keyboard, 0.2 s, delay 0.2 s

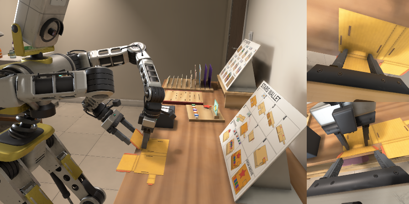R -87 469 936, 76 64 -10, -14 0 -99, 94. L -26 490 928, -18 98 3, -13 0 -99, 60. Base. Camera 505, 0 32 95, 100 -1 0

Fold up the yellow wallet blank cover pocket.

R> d13 r3 s2 k1 l3 x1 L> x1
